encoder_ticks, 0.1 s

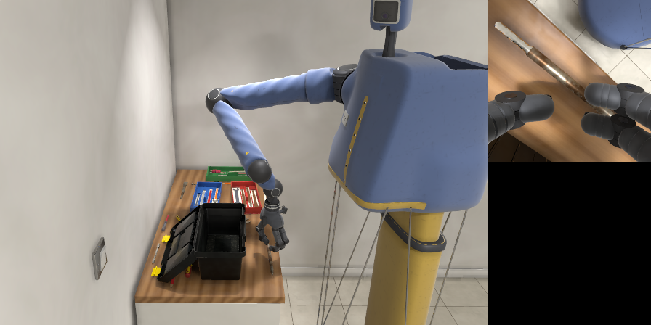R joints 78 32 -125 133 -63 -35 65, 383 -139 65, 0 1 -100, -51 86 1, 25, tips 0 -25 159, 15 22 160, -15 22 160. Torso joints 904. Base. Camera 718 1294 1061, -14 -91 -39, -99 15 1
2934,2409,620,3556,1327,1647,2790,25,0,-25,159,15,22,160,-15,22,160,904,0,0,2048

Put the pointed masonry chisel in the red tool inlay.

2939,2377,612,3557,1327,1643,2641,20,0,-22,158,15,21,160,-15,20,160,903,0,0,2048
